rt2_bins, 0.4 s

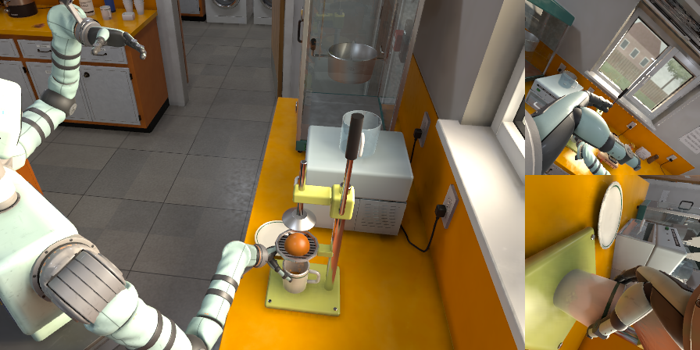R 532 -317 1005, 33 -76 -56, 92 40 0, 72, tips 13 -5 104, 18 79 105, 3 81 105. L 335 55 1620, -46 -88 -13, -88 44 16, 81, tips 13 10 103, 18 -89 104, 3 -89 105. Camera -108 -762 1962, 59 52 -62, 66 -75 0

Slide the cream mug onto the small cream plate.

0 129 127 130 128 128 128 83 129 158 125 127 106 125 128 120 127 128 128 128 128 128 128 0 128 128 128 128 128 128 128 128 128
